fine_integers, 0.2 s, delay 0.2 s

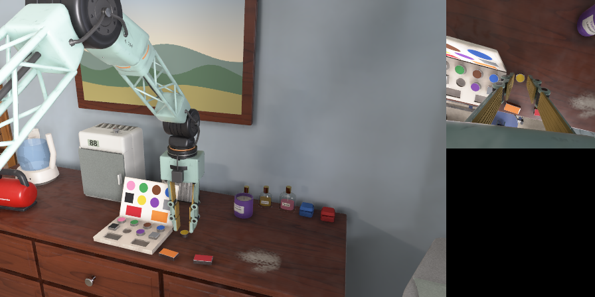R 929 -41 48, 0 0 -100, 13 -99 0, 39. Camera 13 -477 660, 89 30 -33, 32 -95 1
92899,-4141,4761,31328,1982,-45,3903

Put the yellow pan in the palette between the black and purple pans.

92902,-4128,4066,31306,1969,14,3903
